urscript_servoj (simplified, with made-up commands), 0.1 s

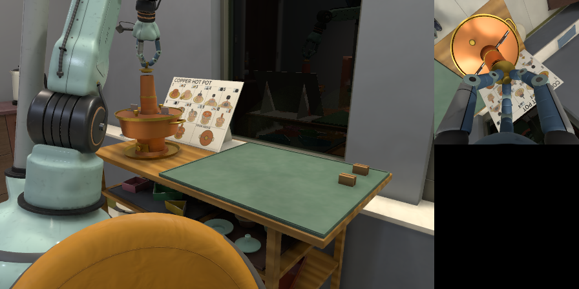R joints -54 14 76 0 66 12, 329 465 348, 6 34 -94, 76 60 27, 14, tips 0 -15 147, 12 7 146, -14 8 146. Torso joints 145. Base. Camera -163 -704 389, 55 79 -28, 82 -57 -1
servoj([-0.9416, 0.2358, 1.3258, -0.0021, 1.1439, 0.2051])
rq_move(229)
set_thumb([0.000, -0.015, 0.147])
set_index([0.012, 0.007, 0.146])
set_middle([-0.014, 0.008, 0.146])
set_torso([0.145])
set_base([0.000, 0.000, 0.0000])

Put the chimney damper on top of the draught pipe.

servoj([-0.9603, 0.2571, 1.2934, -0.0417, 1.1881, 0.2335])
rq_move(255)
set_thumb([0.000, -0.006, 0.143])
set_index([0.004, 0.002, 0.142])
set_middle([-0.004, 0.001, 0.141])
set_base([0.000, 0.000, -0.0001])
